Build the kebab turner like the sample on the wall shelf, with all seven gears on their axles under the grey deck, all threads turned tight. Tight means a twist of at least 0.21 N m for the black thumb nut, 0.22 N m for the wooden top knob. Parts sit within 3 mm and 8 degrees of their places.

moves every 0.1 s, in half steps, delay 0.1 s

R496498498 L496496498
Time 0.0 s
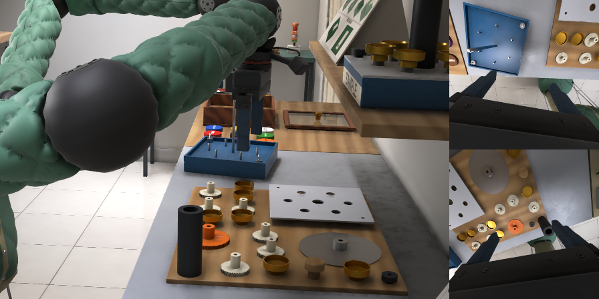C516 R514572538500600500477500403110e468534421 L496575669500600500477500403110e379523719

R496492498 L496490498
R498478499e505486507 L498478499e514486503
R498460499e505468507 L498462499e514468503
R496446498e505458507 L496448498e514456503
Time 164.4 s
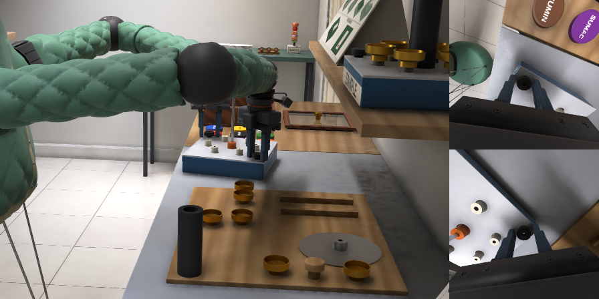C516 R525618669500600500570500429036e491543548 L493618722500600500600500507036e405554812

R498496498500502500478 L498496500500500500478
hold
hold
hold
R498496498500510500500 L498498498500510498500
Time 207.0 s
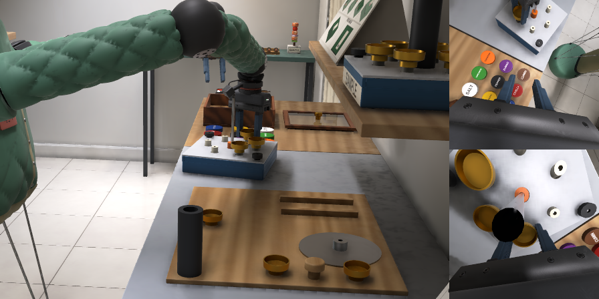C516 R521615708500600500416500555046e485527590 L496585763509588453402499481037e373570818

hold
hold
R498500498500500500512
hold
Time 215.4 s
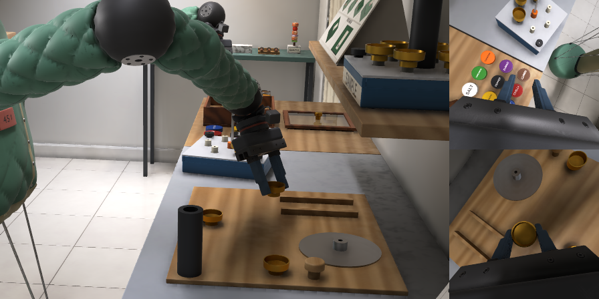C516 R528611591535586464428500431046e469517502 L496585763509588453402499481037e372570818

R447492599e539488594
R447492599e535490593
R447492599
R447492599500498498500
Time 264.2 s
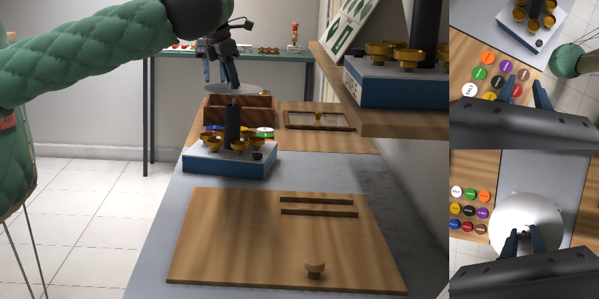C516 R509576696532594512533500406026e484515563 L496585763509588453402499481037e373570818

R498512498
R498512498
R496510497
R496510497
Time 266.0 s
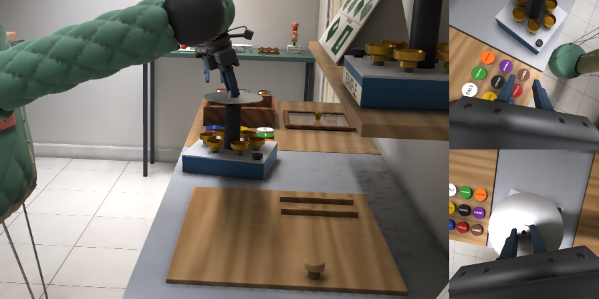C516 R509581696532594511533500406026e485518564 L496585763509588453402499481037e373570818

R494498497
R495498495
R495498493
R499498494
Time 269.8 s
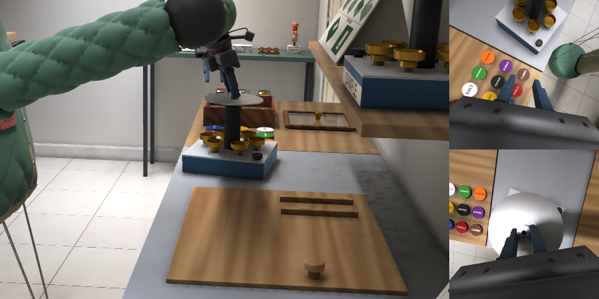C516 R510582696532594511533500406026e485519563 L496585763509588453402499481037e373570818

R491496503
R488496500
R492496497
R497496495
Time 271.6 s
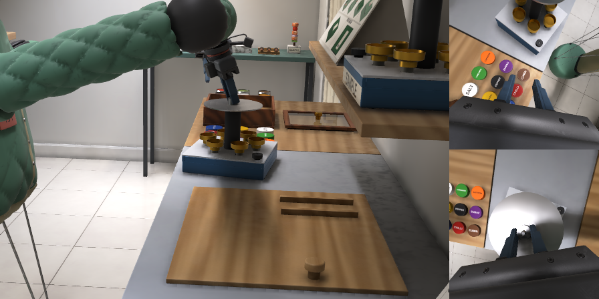C516 R509586696532594512533500406026e486521563 L496585763509588453402499481037e373570818

R496498497
hold
hold
R498496498
hold
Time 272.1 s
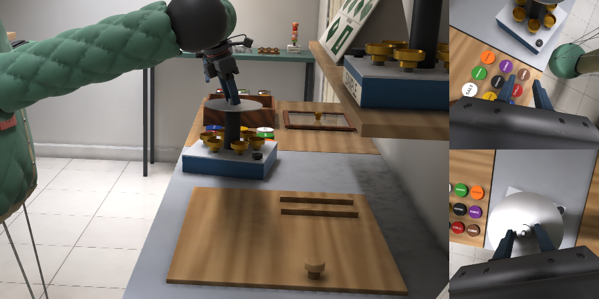C516 R509586696532594511533499406044e486521564 L496585763509588453402499481037e373570818

hold
hold
R490476496500500500512
R484454489502500500500
R484444463502498500500e492478472
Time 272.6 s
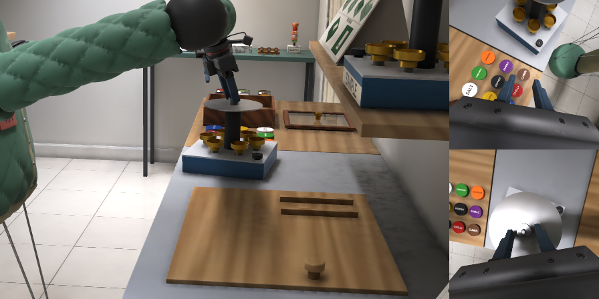C516 R508582695532594511533500406047e485519563 L496585763509588453402499481037e373570818

R489450433500498502500
R499466407500498502500
R506484391500498502500
R513498383
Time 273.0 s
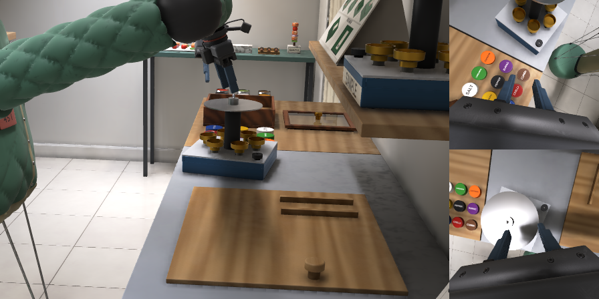C516 R507575678531594512535500406056e483516545 L496585763509588453402499481037e373570818

R515504383500500502500e488516403
R518512387
R518514387498500502500
R520518388
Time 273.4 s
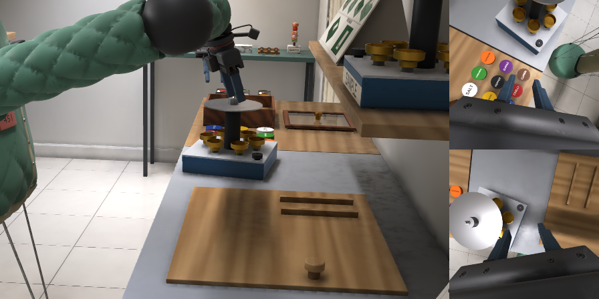C516 R512578654530595512535500406056e479519522 L496585763509588453402499480037e373570818

R520520388500500502500
R523522386e474532413
R522522388498500502500e471528418
R522522388498502502500e467528418
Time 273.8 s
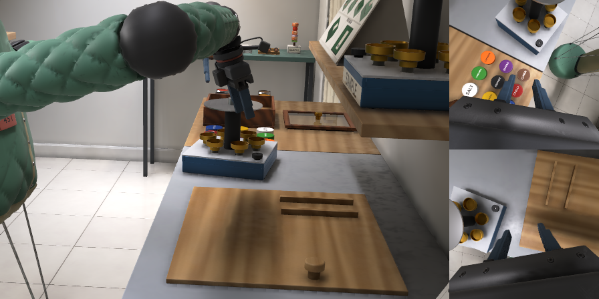C516 R517583631529595511535500406056e472525502 L496585763509588453402499481037e373570818

R520522388e465534419
R522522388500500502500e462534423
R523522386500500502500e459534426
R522522388e458532432
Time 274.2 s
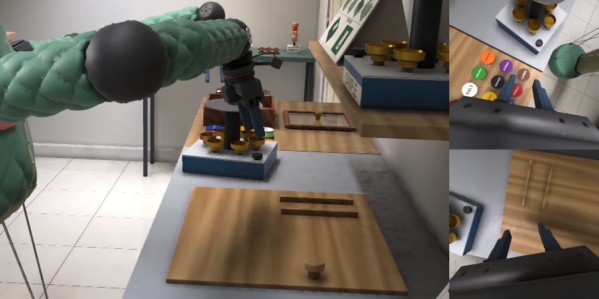C516 R522588608528595511535501406056e463531483 L496585763509588453402499481037e372570818

R522524388498502502500
R522524390
R522524388500500502500
R522522390500500502500e454530446
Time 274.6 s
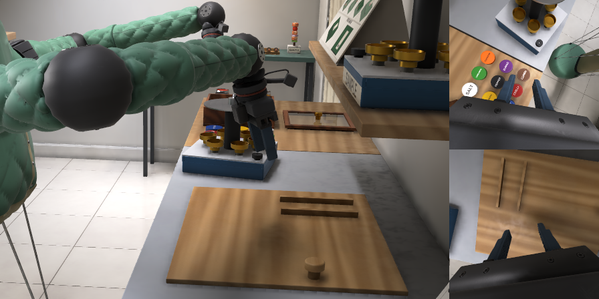C516 R527594585527596510534500406056e452538468 L496585763509588453402499481037e372570818

R522524388e453526450
R522524390e455526454
R524526388500500502500e456532456
R525526386e458532461
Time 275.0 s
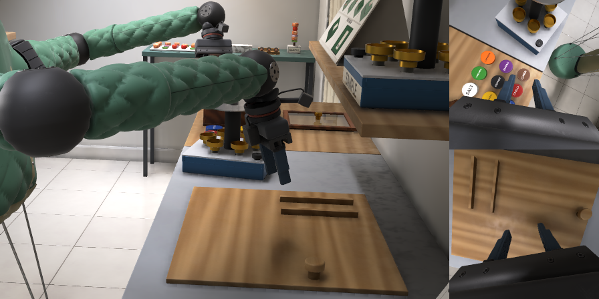C516 R532599562525596510534501406056e440544456 L496585763509588453402499481037e372570818

R524526390498502502500e463526468
R524530392e466524472
R523534396e471526477
R523540394500500502500e471528477
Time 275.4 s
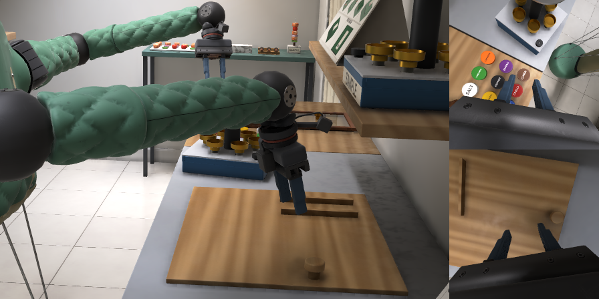C516 R537606539524597509534500406056e430549449 L496585763509588453402499481037e372570818

R524542401e480524485
R522542425
R516538454
R508522479498500500500
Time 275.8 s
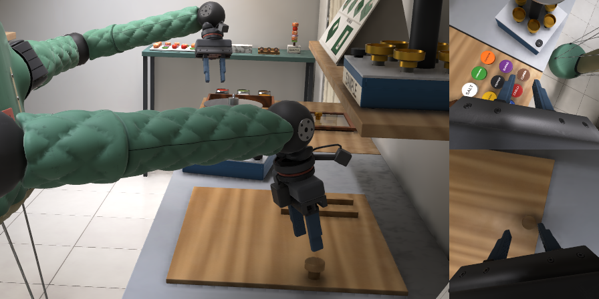C516 R542615524523597509534501406056e426553445 L496585763509588453402499480037e372570818

hold
hold
hold
R502516498500502500500
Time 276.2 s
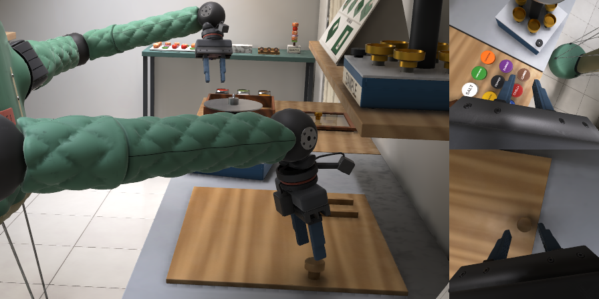C516 R542616523523597508534500406056e426554445 L496585763509588453402499481037e372571818

R506532499
R508540499
R508534501
R504520503
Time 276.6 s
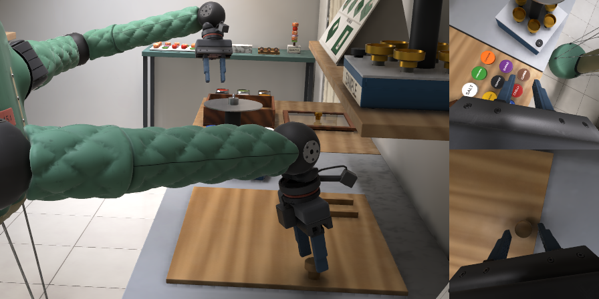C516 R544624523523597508533500406056e428556446 L496585763509588453402499481037e373570818

hold
R496498497
hold
hold
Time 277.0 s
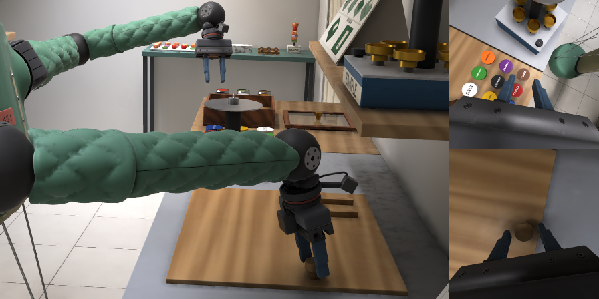C516 R545625523523597508533500406056e428557446 L496585763509588453402499481037e372571818

hold
R498498500500500500467
hold
hold
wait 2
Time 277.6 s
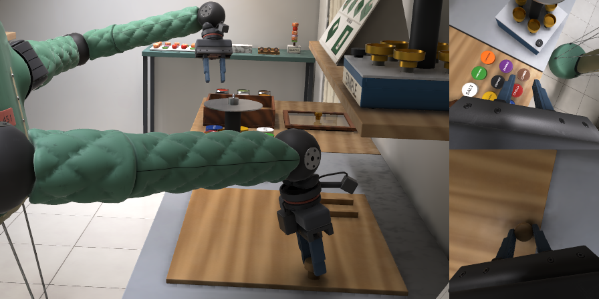C516 R544625523523597508533500406034e428557446 L496585763509588453402499481037e372570818

hold
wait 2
R497474504502498500500
R495452515502494500500
R489438545500490500500e522476516
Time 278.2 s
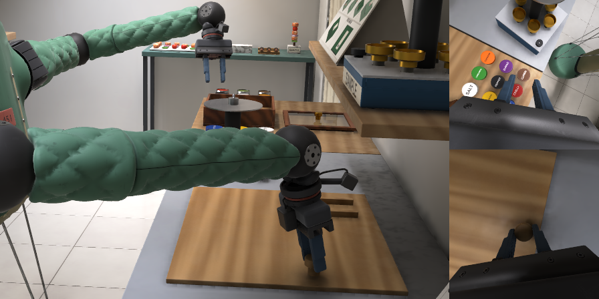C516 R544620525523597509535501406034e428556447 L496585763509588453402499481037e372570818

R482438574500488500500e533472524
R479440594500486500500e542470531
R478452598500486500500
R478458600500486500500
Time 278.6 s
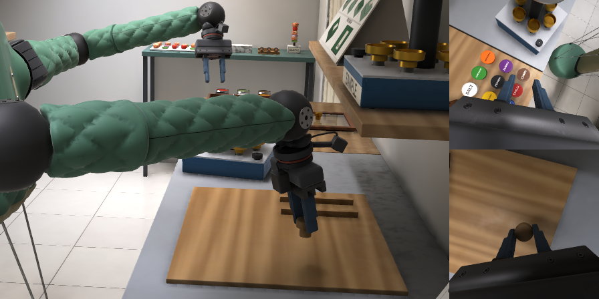C516 R541609543522597511543500410034e435550451 L496585763509588453402499480037e372571818

R477460604500486500500
R477462604502488500500e553478545
R477464604502488500500e555474549
R475466601500486500500e554478551
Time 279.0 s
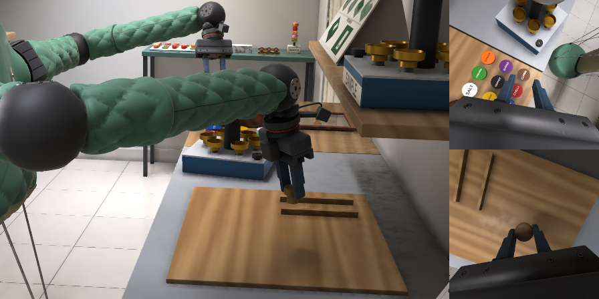C516 R536601565521597513552500414034e444544460 L496585763509588453402499481037e372570818

R475466605500486500500e556478556
R475468603500488500500e557480560
R477466604502488500500e556478564
R476466608502486500500
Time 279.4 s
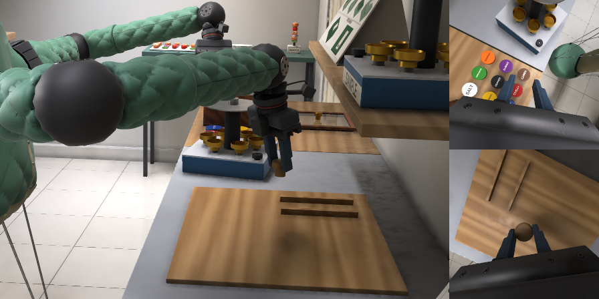C516 R531595588519597515560500420034e455539471 L496585763509588453402499481037e372570818

R477468604500488500500
R475468605500488500500
R475468603502488498500e551480575
R475468605502488498500e550478581
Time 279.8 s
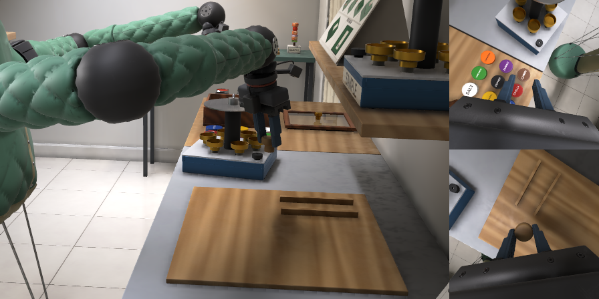C516 R527588610518597516567500425034e465534485 L496585763509588453402499481037e372570818

R475468605500488500500e549478585
R476466608500486500500e550484591
R477466604500486500500e544484588
R475468603502488500500e542486592
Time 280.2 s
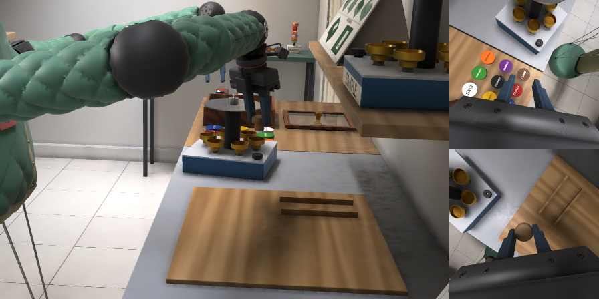C516 R522582632516597518573500432034e474529502 L496585763509588453402499481037e373570818

R475468605502488500500e539484596
R477468604500488498500e535486597
R475470603500486498500e532486601
R474472607502486500500e530490604
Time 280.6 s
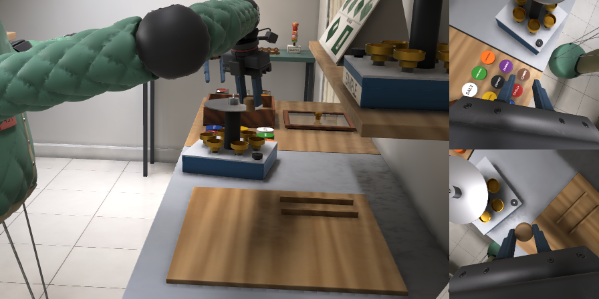C516 R517576655515597519579500439034e480524521 L496585763509588453402499481037e373570818

R477472604502488500500
R474474607500486500500
R475476605500486498500
R475484605502486498500e517500608
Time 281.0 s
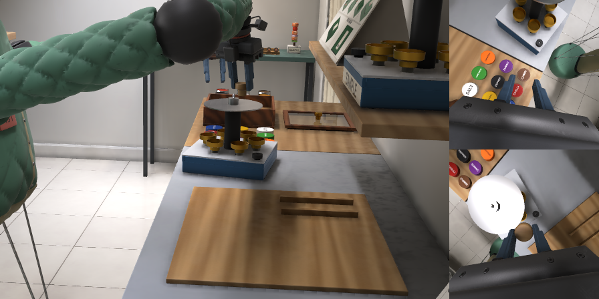C516 R513572678513597520585500447034e484522541 L496585763509588453402499481037e373570818

R475490601502484500500e513504604
R479502578502486500500
R486512548500490498500
R493510521
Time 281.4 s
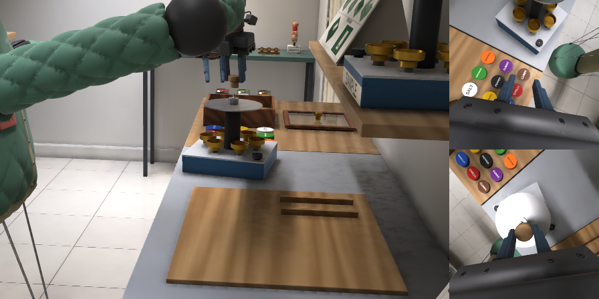C516 R509572695511597522590500455034e486522557 L496585763509588453402499481037e373570818

R497502506500498500500
hold
hold
R496502497502500498500
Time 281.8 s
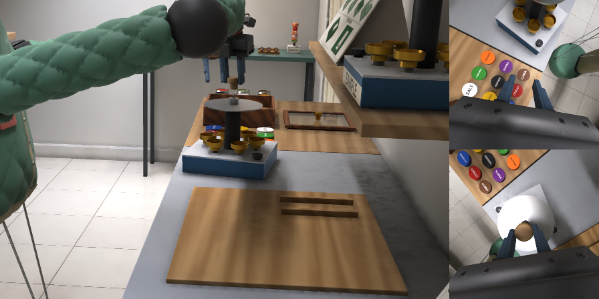C516 R509573696510597522590500456034e486523558 L496585763509588453402499481037e373570818

R498508498
R498512498
R498512498
R496514497
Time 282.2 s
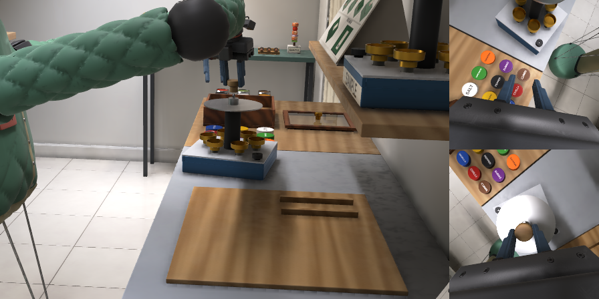C516 R509576696511597523590500456034e487524557 L496585763509588453402499480037e373570818

R496514497
hold
hold
hold
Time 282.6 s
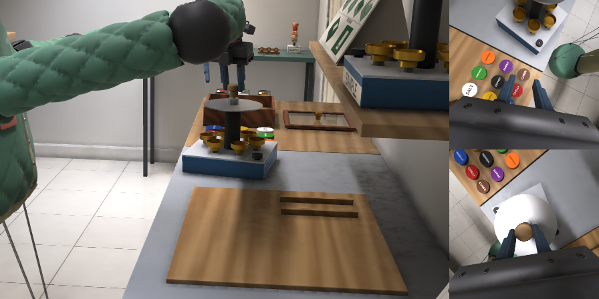C516 R509578696511597523590500456034e487525557 L496585763509588453402499481037e373570818

R496498497500500500522
hold
hold
hold
hold
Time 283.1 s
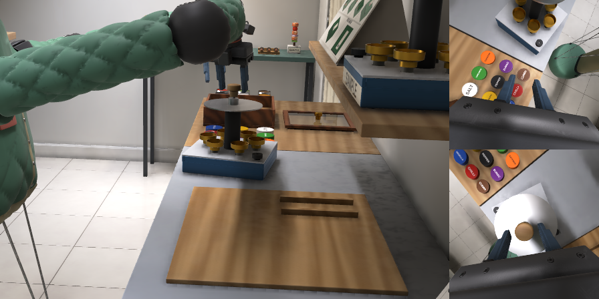C516 R509578696511597523590500456056e487525557 L496585763509588453402499481037e373570818

hold
R498496498487500506500
R496496497476500512500
R496496499469500515500
R496498497471500514500
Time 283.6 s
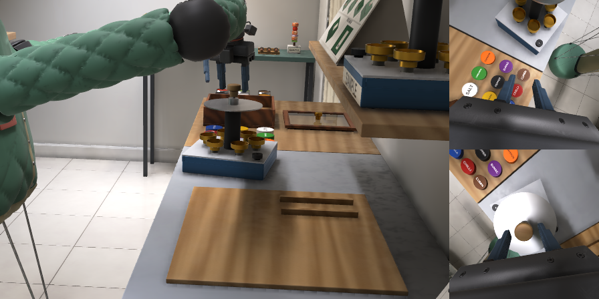C516 R509578696506599512590500456056e487523565 L496585763509588453402499481037e373570818

R496496497480500509500
hold
hold
hold
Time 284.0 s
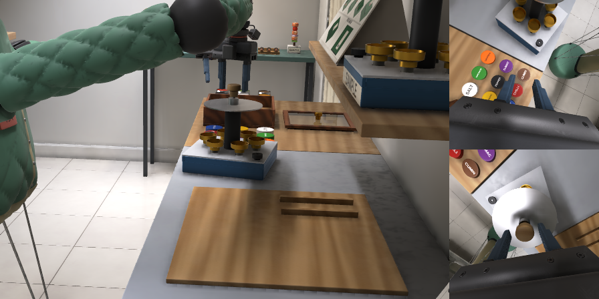C516 R509578696500600500590500456056e486522570 L496585763509588453402499481037e373570818

R498496498500500498467
hold
hold
hold
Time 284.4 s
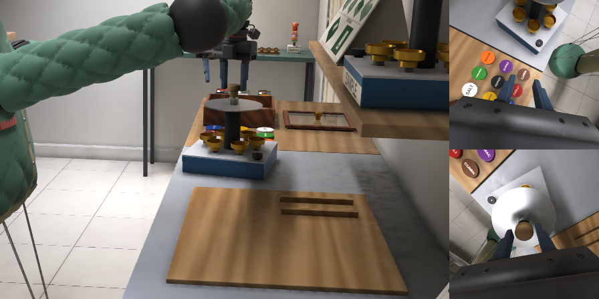C516 R509578695501600500590499456034e486522570 L496585763509588453402499481037e373570818

R498498500502508500500
R498498500502546500500e495490517
R498500500500586500500
R498500498500610500500
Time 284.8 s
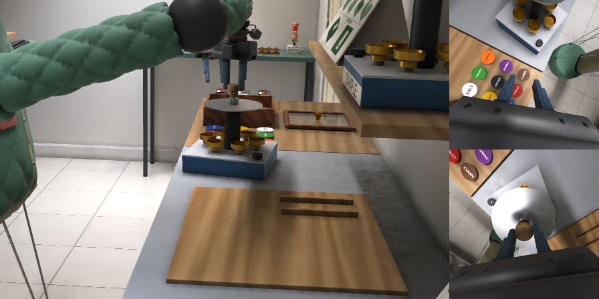C516 R509578695501600500579500438034e485519571 L496585763509588453402499481037e373570818

R498502498500614500500e489474520
R498502498500614500500
R498502498500612500500e484468524
R499502496500614500500
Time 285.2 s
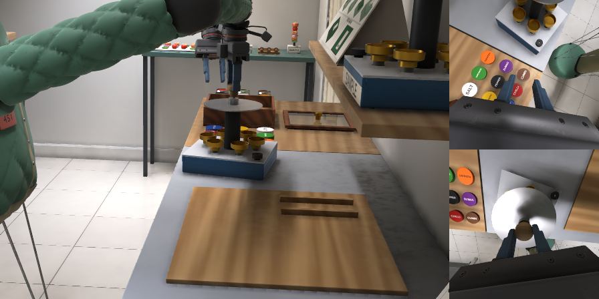C516 R509578696501600500509500400034e481511572 L496585763509588453402499481037e373570818

R499502496500614500500
R499502496498612500500e481468529
R499502496498612500500
R499502494498614500500e474460534
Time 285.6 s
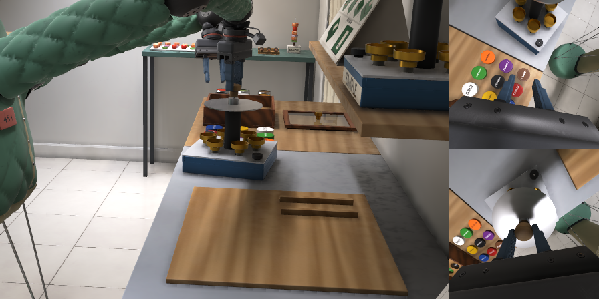C516 R509578696500600500433500426034e477502574 L496585763509588453402499480037e373570818

R499502494498612500500
R497502493498614500500
R497502493496614499500e469462542
R497502493496614501500
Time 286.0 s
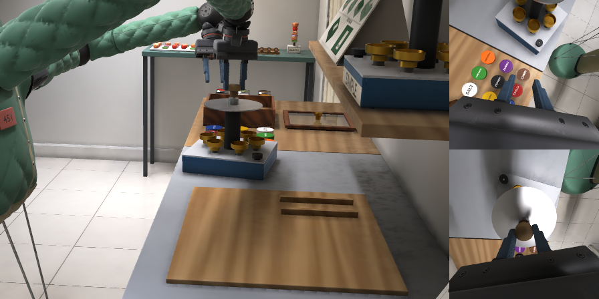C516 R509578696500600501400500498034e470491578 L496585763509588453402499480037e373570818

R495502493498614502500e466462547
R495502493498612502500
R495502493498614502500
R495502495498614502500e458468556
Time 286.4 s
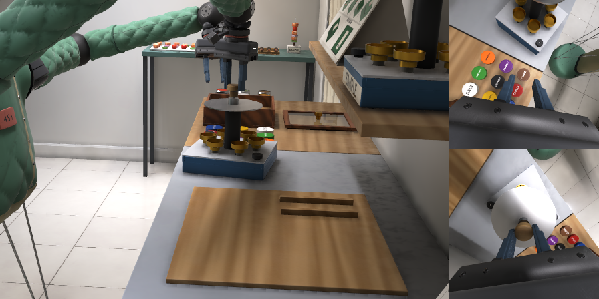C516 R509578696499600501430499571034e461481584 L496585763509588453402499481037e373570818

R495502495498614502500
R495502495498614502500
R495502495498612502500e453474567
R495502495498608502500e462482561
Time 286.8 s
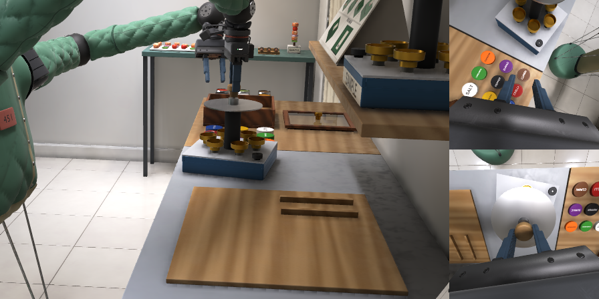C516 R509578696499600501505499600034e450472594 L496585763509588453402499481037e373570818

R494502497498602500500e486500538
R494502497498600500500e502512523
R494502497498598502500e507516519
R494502497500598502500e511516518
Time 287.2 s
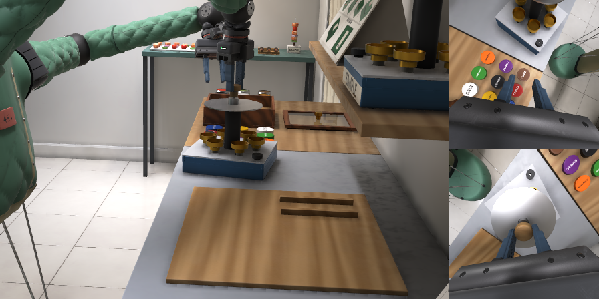C516 R509578696500600501571499570034e446470597 L496585763509588453402499481037e373570818

R496502497500598502500e516518515
R496502499500590502500e516518515
R496502499500556502500
hold
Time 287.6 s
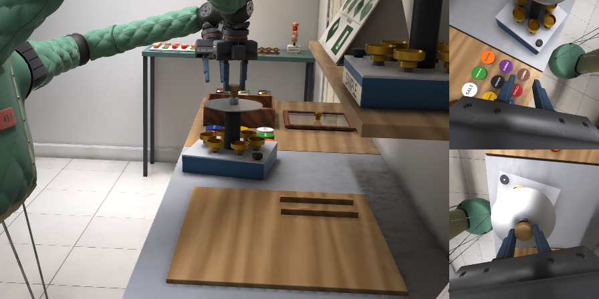C516 R509578695501600501599499513034e445469597 L496585763509588453402499481037e373570818

hold
R496502499500500502512
hold
hold
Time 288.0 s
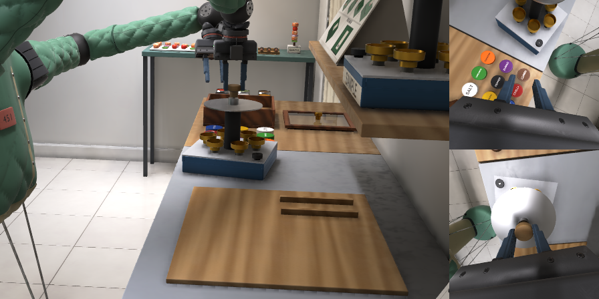C516 R509578696501600501600499508042e445469598 L496585763509588453402499481037e373570818

hold
hold
R497496495500472500500
R496496497500430500500
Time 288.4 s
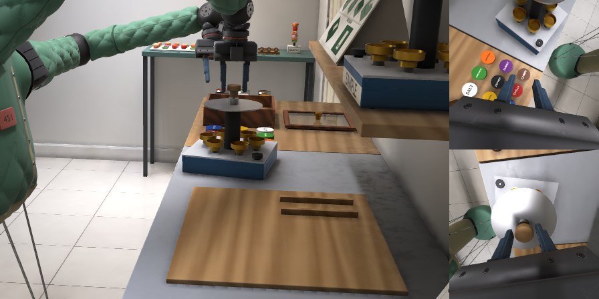C516 R509579696500600501599500510046e447470597 L496585763509588453402499480037e373570818

R498498498500402500500
R501498496502394500500
R498498498502392500500
R496496497500392500500
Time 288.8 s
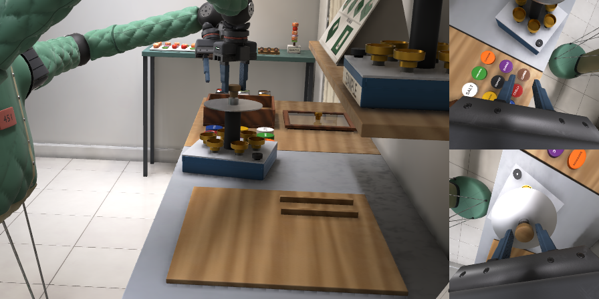C516 R509579696499600501569500572046e458479586 L496585763509588453402499481037e373570818

R496496499500394500500
R496496499500392500500
R498498498500394500500e545560487
R496498497500392500500
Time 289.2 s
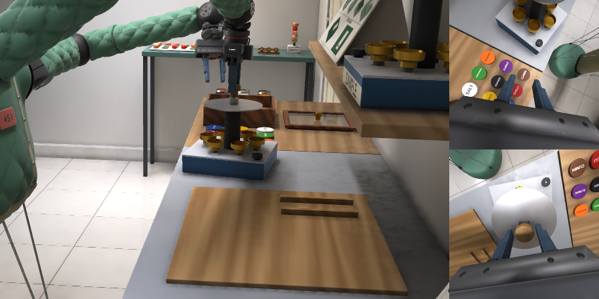C516 R509579696499600500499500600046e468489580 L496585763509588453402499480037e373570818

R496498497502390500500
R498498498502392500500
R498498498500392500500e535556500
R496498497500392500500
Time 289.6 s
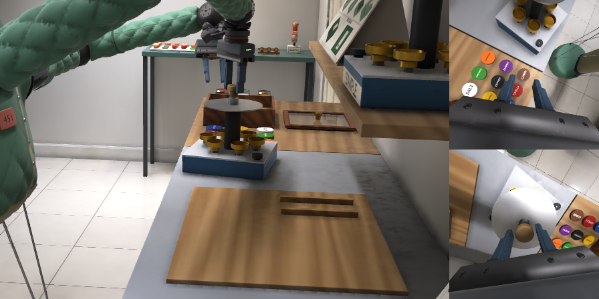C516 R509579696499600500429499570046e475499575 L496585763509588453402499480037e373570818

R496496497500392500500
R496498497502392500500e528556503
R498496498502392500500
R498496498500390500500
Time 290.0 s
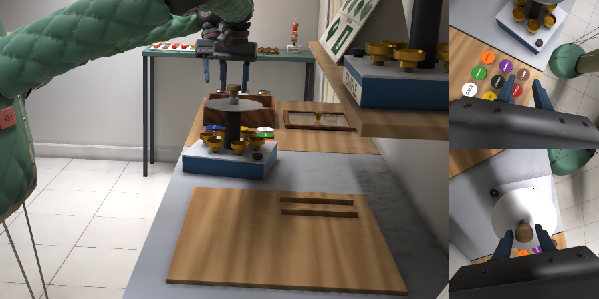C516 R509579695499600499400499499046e480508572 L496585763509588453402499481037e373570818

R498498500500392500500
R496498499500394500500e519546509
R496498497500392500500
R496496497500394500500
